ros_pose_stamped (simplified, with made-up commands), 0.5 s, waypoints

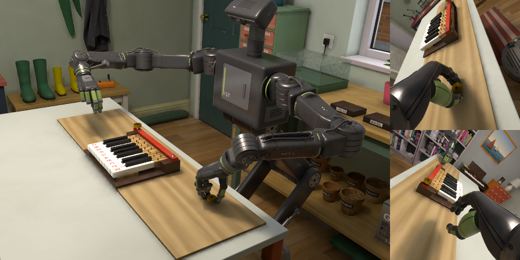R 542 -272 117, 1 27 -96, 11 96 27, 30, tips 15 24 124, 24 69 125, 6 69 125, -10 41 66, -22 39 60. L 433 342 25, 0 0 -100, -33 94 0, 25, tips 15 -26 125, 24 -66 126, 6 -67 125, -10 -41 66, -21 -39 60. Base. Camera 1068 1142 675, -53 -75 -40, -83 56 4
right_pose: {position: {x: 0.5421, y: -0.2723, z: 0.1174}, orientation: {x: -0.056, y: -0.989, z: -0.138, w: 0.004}}
right_gripper: {position: 0.0297}
right_thumb: {thumb_x: 0.0152, thumb_y: 0.0242, thumb_z: 0.1241}
right_index: {index_x: 0.0238, index_y: 0.0687, index_z: 0.1253}
right_middle: {middle_x: 0.0058, middle_y: 0.0692, middle_z: 0.1253}
right_ring: {ring_x: -0.0103, ring_y: 0.0406, ring_z: 0.0656}
right_little: {little_x: -0.0217, little_y: 0.0387, little_z: 0.0597}
left_pose: {position: {x: 0.4334, y: 0.3423, z: 0.0249}, orientation: {x: -0.166, y: 0.986, z: 0.002, w: 0.001}}
left_gripper: {position: 0.0253}
left_thumb: {thumb_x: 0.0149, thumb_y: -0.0262, thumb_z: 0.1247}
left_index: {index_x: 0.0242, index_y: -0.0657, index_z: 0.1260}
left_middle: {middle_x: 0.0060, middle_y: -0.0673, middle_z: 0.1253}
left_ring: {ring_x: -0.0097, ring_y: -0.0407, ring_z: 0.0664}
left_little: {little_x: -0.0213, little_y: -0.0386, little_z: 0.0599}
base: {forward: 0.0000, left: 0.0000, turn_left: 0.000}

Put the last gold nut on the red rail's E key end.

right_pose: {position: {x: 0.5421, y: -0.2724, z: 0.1173}, orientation: {x: -0.056, y: -0.989, z: -0.139, w: 0.004}}
right_gripper: {position: 0.0296}
right_thumb: {thumb_x: 0.0145, thumb_y: 0.0248, thumb_z: 0.1241}
right_middle: {middle_x: 0.0058, middle_y: 0.0692, middle_z: 0.1252}
right_ring: {ring_x: -0.0104, ring_y: 0.0406, ring_z: 0.0649}
right_little: {little_x: -0.0215, little_y: 0.0387, little_z: 0.0598}
left_pose: {position: {x: 0.4334, y: 0.3423, z: 0.0251}, orientation: {x: -0.166, y: 0.986, z: 0.002, w: 0.001}}
left_gripper: {position: 0.0072}
left_thumb: {thumb_x: 0.0157, thumb_y: -0.0388, thumb_z: 0.1214}
left_index: {index_x: 0.0234, index_y: -0.0560, index_z: 0.1235}
left_middle: {middle_x: 0.0060, middle_y: -0.0617, middle_z: 0.1237}
left_ring: {ring_x: -0.0097, ring_y: -0.0407, ring_z: 0.0634}
left_little: {little_x: -0.0213, little_y: -0.0396, little_z: 0.0579}
base: {forward: 0.0001, left: 0.0000, turn_left: 0.000}
